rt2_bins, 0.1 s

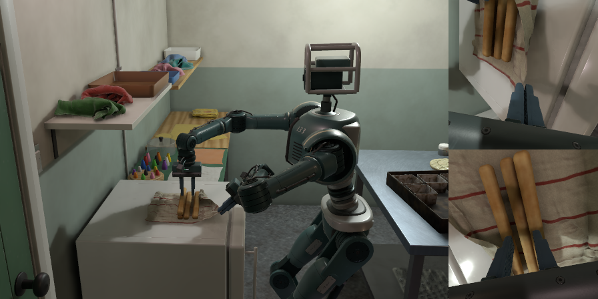R 544 -1 64, 0 0 -100, 100 7 0, 30. L 402 123 50, 72 -1 -70, -70 1 -72, 2. Base. Camera 320 1575 773, 5 -95 -32, -100 -5 0

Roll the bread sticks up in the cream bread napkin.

0 121 127 127 128 127 126 186 128 128 128 128 128 128 252 128 128 128
